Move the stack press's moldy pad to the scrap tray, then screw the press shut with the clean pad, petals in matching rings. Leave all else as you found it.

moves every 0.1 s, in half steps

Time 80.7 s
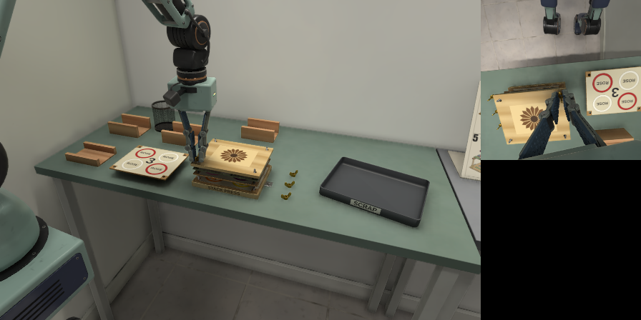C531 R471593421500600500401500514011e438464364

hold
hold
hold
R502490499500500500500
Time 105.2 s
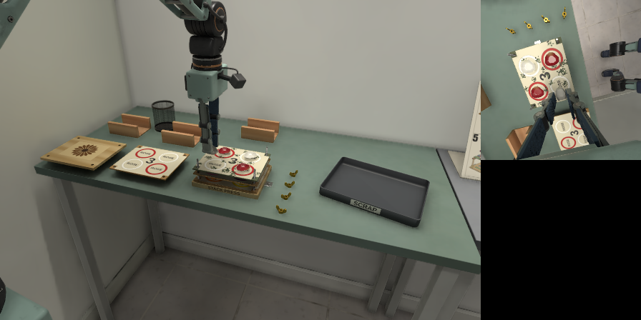C531 R478587425499600500468500405026e446477354

R429496514
R415500516
R405502518
R399500518500498500500
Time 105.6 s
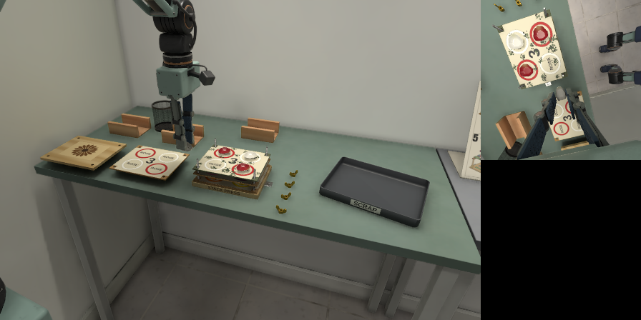C531 R460587428500600500468500405026e438475354

R399500518
R401502518
R402506517
R412514515
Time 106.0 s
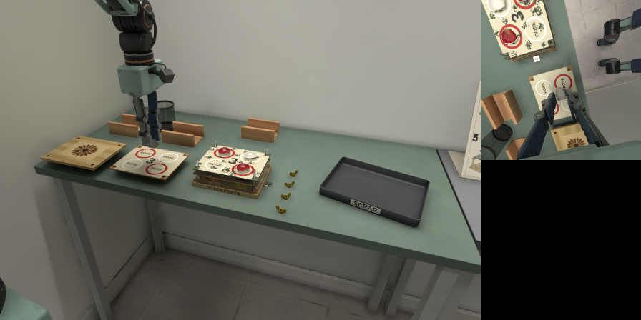C531 R438587432500600500469500405026e429473356

R427524513
R446536511
R462546508
R480546504
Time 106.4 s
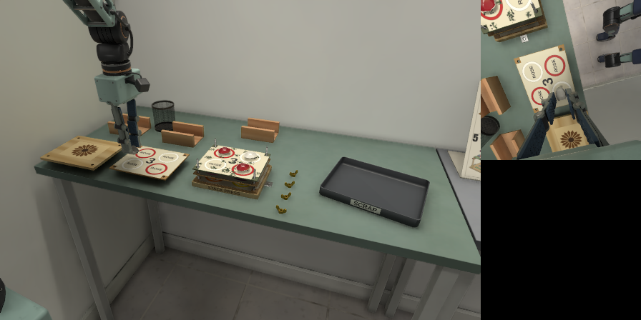C531 R425594434500600500469500405026e425476361

R492542501
R500528500
R502518499
R500508500
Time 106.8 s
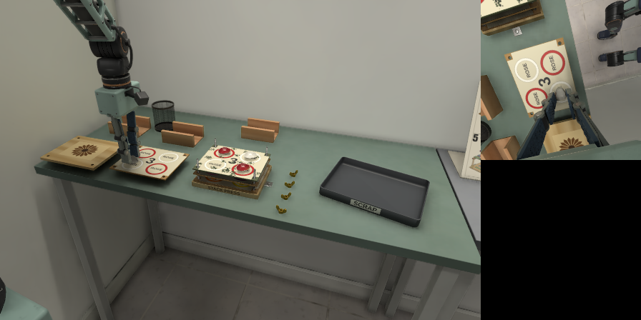C531 R424601434500600500469500405026e425479364

R500502500
hold
hold
R500500500500500500520
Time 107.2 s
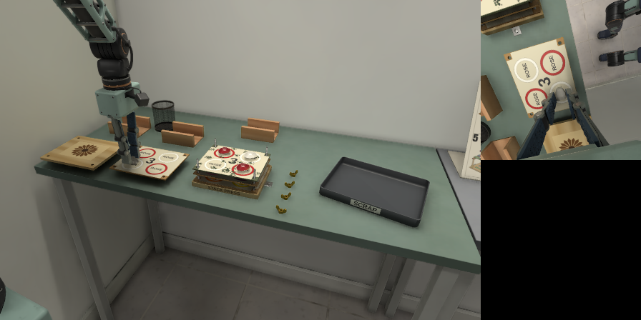C531 R424601434499600500469500405026e425479364

hold
hold
hold
hold
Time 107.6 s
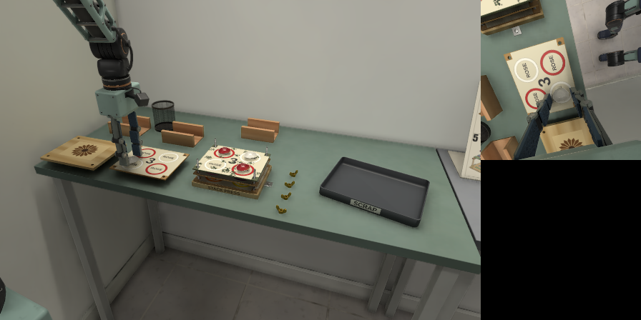C531 R424602434499600500469500405046e425479364

hold
R500490500
R500474500
R506454499
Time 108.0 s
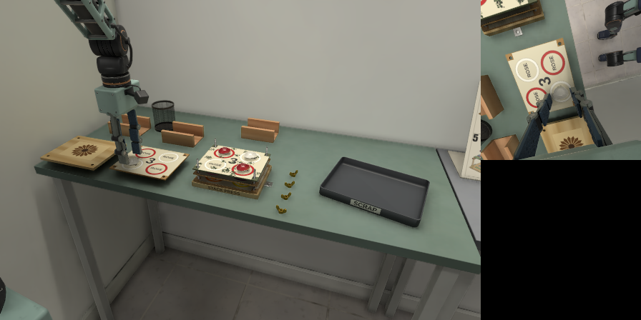C531 R424599434499600500469500405046e425478363

R516440502
R538446503500500500506e507484482
R568470505e521498493
R588490507500498500500e536510502
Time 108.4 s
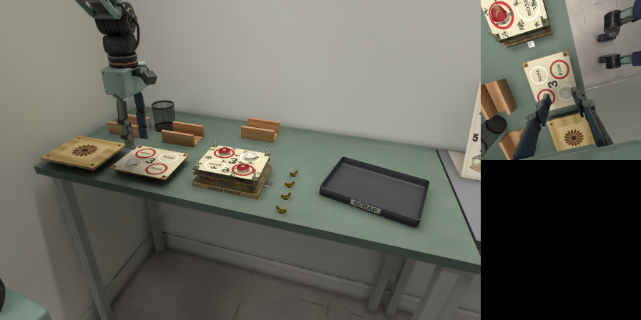C531 R433589435500600500469500405052e427475359

R598498509e542516506
R597500507e542518510
R597502507
R599502507500500500500
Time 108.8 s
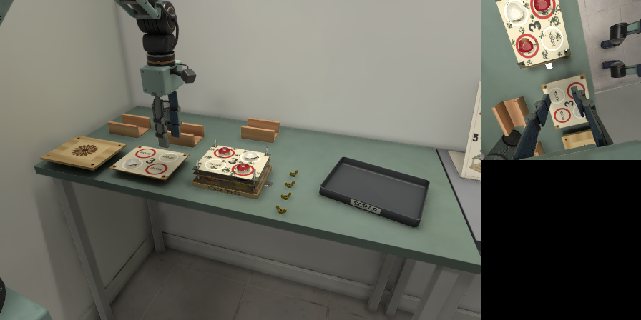C531 R454588437499600500470500405052e436479360

R599500507
R599500507
R597500507
R591506508
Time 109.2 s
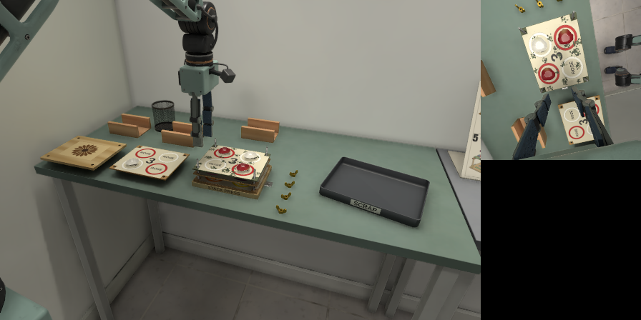C531 R476588439499600500470500405052e447486363

R577516506499498498500
R550518504
R523510503502500499500
hold
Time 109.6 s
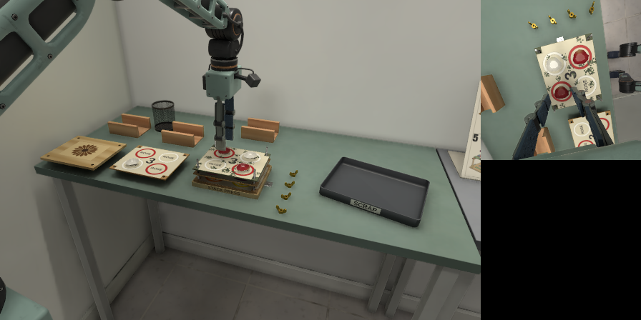C531 R488591440499600500471500404052e453493365

hold
hold
hold
R497512499
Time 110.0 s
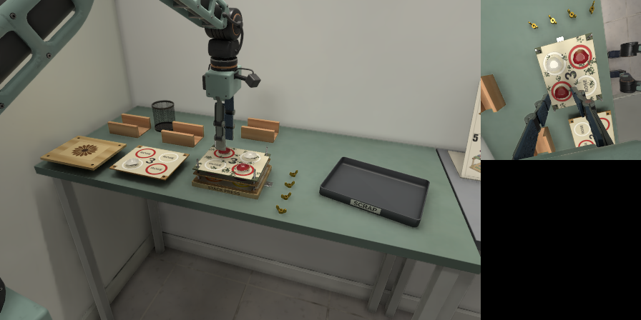C531 R487591440499600501471500404052e452492364

R496524500
R496528500
R498524501
R500516500500502500500
